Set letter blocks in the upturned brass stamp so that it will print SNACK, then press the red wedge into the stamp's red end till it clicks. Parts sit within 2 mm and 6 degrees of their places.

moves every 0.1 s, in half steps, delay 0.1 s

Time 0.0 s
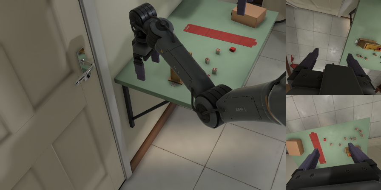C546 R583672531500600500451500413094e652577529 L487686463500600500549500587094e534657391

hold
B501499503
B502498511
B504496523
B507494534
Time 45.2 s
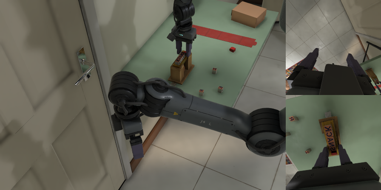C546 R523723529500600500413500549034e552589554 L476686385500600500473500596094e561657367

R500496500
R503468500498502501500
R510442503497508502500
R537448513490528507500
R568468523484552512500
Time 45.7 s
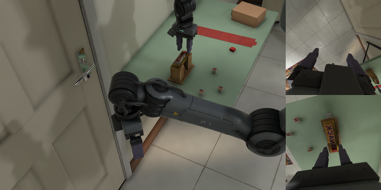C546 R524717529499600499414500551034e550579551 L476686385500600500473500596094e561657367

R589486528480566517500
R593496527481570521500
R594500529484572526500
R595504530488574528500
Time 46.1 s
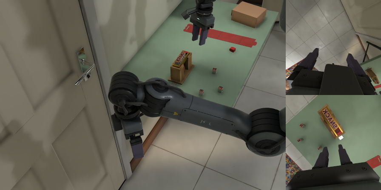C546 R542712535484598490446500584034e555569550 L476686385500600500473500596094e561657367

R594518531493572527500
R590534529495570528500
R589546528501568529500
R587552526504566527500
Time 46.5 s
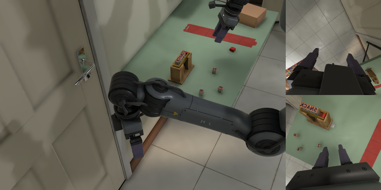C546 R562716541460592499499500600034e562585557 L476686385500600500473500596094e561657367

R571544520505552521500
R547530513507536513500
R533522511507526510500
R530522511504524509500e540552494
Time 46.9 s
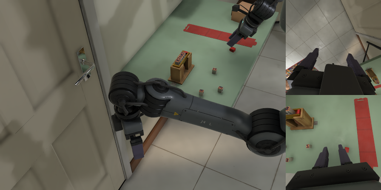C546 R578725545450584521538500592034e571613558 L476686385500600500473500596094e561657367

R532524507504524509500e556538496
R536524509506528508500e575528498
R544526513508534511500e594530494
R544524517510534510500e595528489
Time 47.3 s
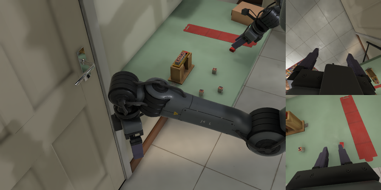C546 R585730547450580533556500583034e583622557 L476686385500600500473500596094e561657367

R527514510506520505500e557514491
R505504504
hold
hold
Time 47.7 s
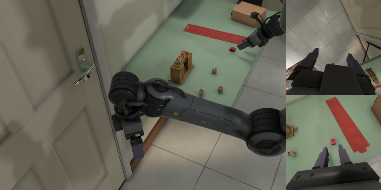C546 R591733550452576545569500573034e596625556 L476686385500600500473500596094e561657367

hold
R498502501
R490516510
R480530517
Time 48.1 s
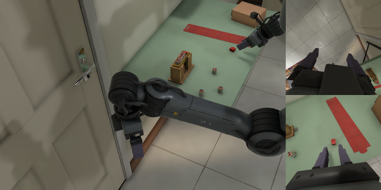C546 R591734550452576545568500573034e596625556 L476686385500600500473500596094e561657367

R477538519
R478538521
R483530517
R490518510
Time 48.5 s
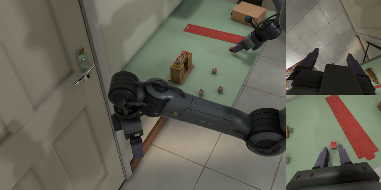C546 R586741554452575545568500573034e595628555 L476686385500600500473500596094e561657367

R495508503
hold
hold
hold
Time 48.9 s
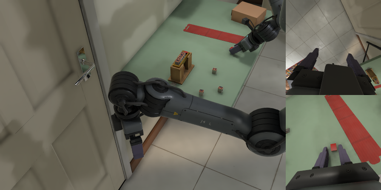C546 R585744555452576545568500573034e594628555 L476686385500600500473500596094e561657367

R503500500500500500466
hold
hold
hold
hold
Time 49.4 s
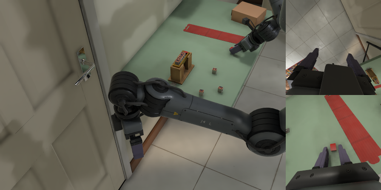C546 R585744555452576545568500573027e594628555 L476686385500600500473500596094e561657367

hold
R495486496498504497500
R485460493493510493500
R471446494486516488500
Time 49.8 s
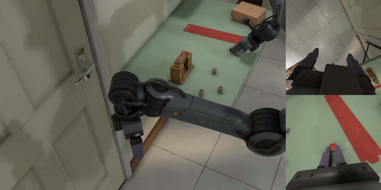C546 R585743555454576545569500572017e593627556 L476686385500600500473500596094e561657367

R457448489477524482500
R450454479472528478500
R448458476469530478500
R450462479467532477500e385376467
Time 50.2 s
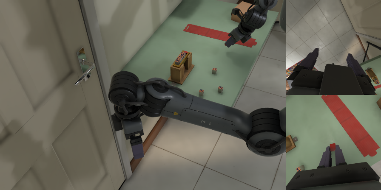C546 R578732553468586540579501562017e569606559 L476686385500600500473500596094e561657367

R449462480464536477500e415384460
R438458478455542478500e433390454
R429456472445550478500
R419462469440554481500
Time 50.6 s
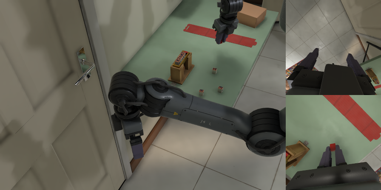C546 R564723547492598516593502536017e548581551 L476686385500600500473500596094e561657367

R415472467436554489500
R417484466433554496500
R416492464434554503500
R414498466435552512500
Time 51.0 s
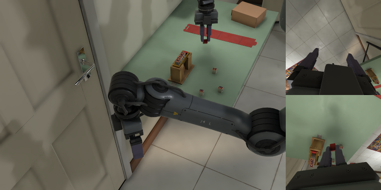C546 R548716541499597476600501499017e549574549 L476686385500600500473500596094e561657367

R418504468438550517500
R436514472451542518500
R453520479467532516500
R475514489483518510500
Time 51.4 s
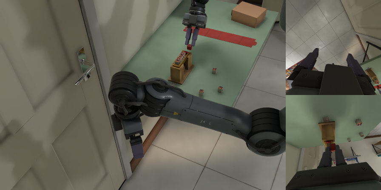C546 R529717533471572437591499458017e559591557 L476686385500600500473500596094e561657367

R490504497
hold
hold
hold
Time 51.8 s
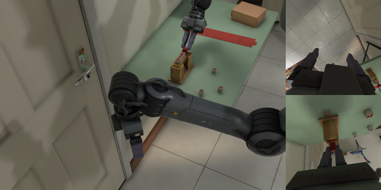C546 R525719532463566434587500451017e561598558 L476686385500600500473500596094e561657367

hold
R499502498
R498504497
R497506495
R498506497
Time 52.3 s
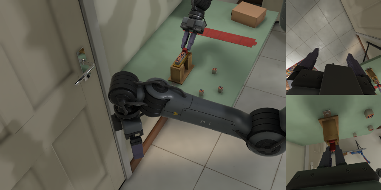C546 R525719531463566434587500451017e561598558 L476686385500600500473500596094e561657367

R499506498
R499506498
R499506498
R500506500
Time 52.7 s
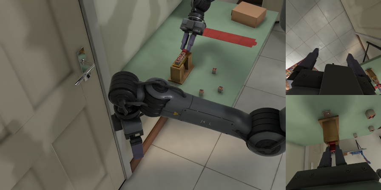C546 R524721531463566434587500451017e562599558 L476686385500600500473500596094e561657367

R500504500
hold
hold
R500500500500500500511
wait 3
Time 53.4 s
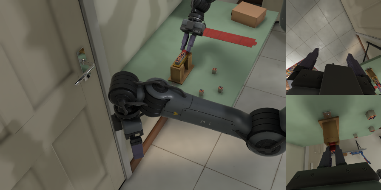C546 R525721531463566434587500451017e562600558 L476686385500600500473500596094e561657367

hold
hold
R500496500
R501478504508500497500
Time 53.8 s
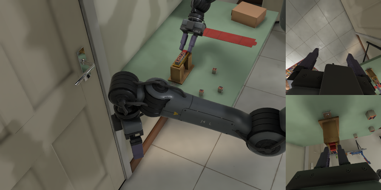C546 R525721531463566434587500451028e562600558 L476686385500600500473500596094e561657367

R504466509519500489500
R501478509540502476500
R500498503558502468500e460404472
R502508496565498463500
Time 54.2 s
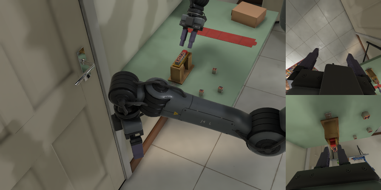C546 R525717532469579447587500450028e558586556 L476686385500600500473500596094e561657367

R503510498564498462500
R501506502556500468500
R501504502544500476500
R500504500525500487500
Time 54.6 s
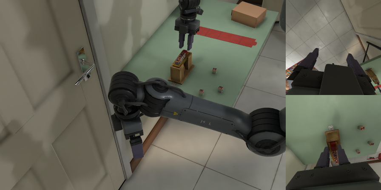C546 R525718532494599489587500451028e551577551 L476686385500600500473500596094e561657367

R500502500509500496500
hold
R500500500
hold
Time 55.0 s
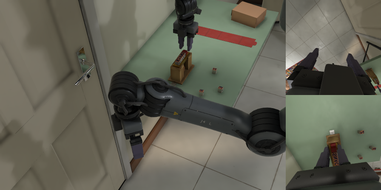C546 R525719532500600500587500451028e551581552 L476686385500600500473500596094e561657367

hold
R498500501500500500472
hold
hold
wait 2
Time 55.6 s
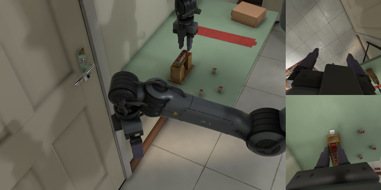C546 R525719532500600500587500451021e551581552 L476686385500600500473500596094e561657367

hold
hold
R502506499
R502514499
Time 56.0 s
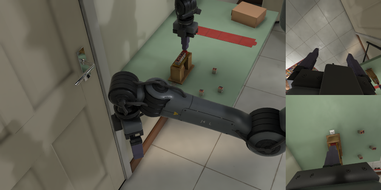C546 R525719532500600500587500451000e551581552 L476686385500600500473500596094e561657367

R500516497
R499512498
R500510500
R500514500
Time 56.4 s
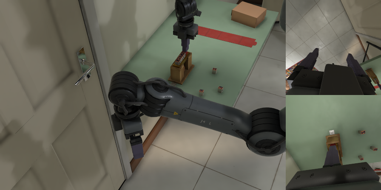C546 R525721532500600500587500451000e551584553 L476686385500600500473500596094e561657367

R500516500500500500500
R500518500
R500520500
hold
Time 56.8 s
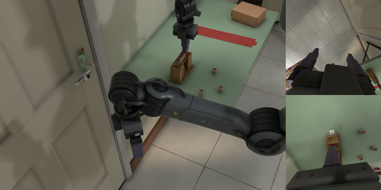C546 R525721532500600500587499451000e552584553 L476686385500600500473500596094e561657367

hold
R502480499501500502540
R505440497501500502540
R517412490500500500540
R533406484500500500540e499388457
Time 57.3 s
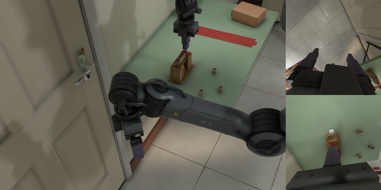C546 R526715531500600500587500451001e550576550 L476686385500600500473500596094e561657367

R540420481500500500540
R536440482500500500540
R519468489500500500540
R505492497499500498535
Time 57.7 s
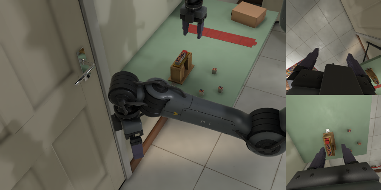C546 R533697528499600500587501451059e551556542 L476686385500600500473500596094e561657367

R502500499
hold
hold
hold
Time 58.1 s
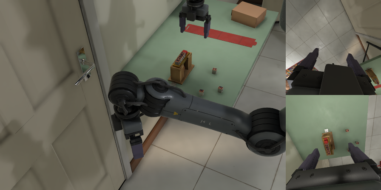C546 R534696527500600500587500451094e552554542 L476686385500600500473500596094e561657367

hold
hold
hold
hold
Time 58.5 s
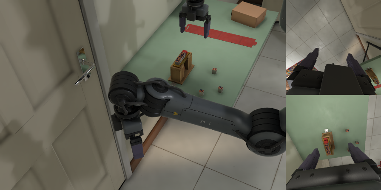C546 R534696527500600499587500451094e552554542 L476686385500600500473500596094e561657367

hold
hold
hold
hold
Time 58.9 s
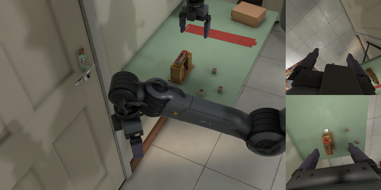C546 R534696527500600499587500451094e552554542 L476686385500600500473500596094e561657367

done
